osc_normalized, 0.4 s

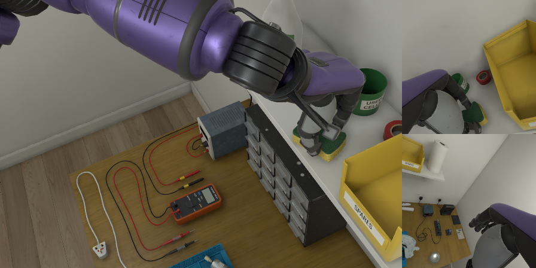R 552 102 185, 0 0 -100, 100 0 0, 168, tips 26 -19 216, 37 182 218, 7 183 219, -22 184 213, -49 181 180. L 781 796 32, 1 1 -100, -45 -89 -1, 22, tips 26 -47 218, 26 -115 220, 11 -76 122, -17 -72 109, -37 -69 98. Camera 831 221 745, -32 55 -77, 92 36 -13

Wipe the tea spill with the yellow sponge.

[-0.001, 0.000, 0.000, 0.000, 0.000, 0.000, -1.00, 0.000, 0.000, 0.000, 0.000, 0.000, 0.000, 0.000, 0.000, 0.000, 0.000, 0.000, 0.000, 0.000, 0.000, 0.000, -0.186, 0.223, -0.005, 0.000, 0.000, 0.000, 0.91, 0.002, 0.009, -0.002, 0.000, 0.000, 0.000, -0.005, 0.003, 0.021, 0.001, 0.008, 0.018, 0.001, 0.005, 0.018]
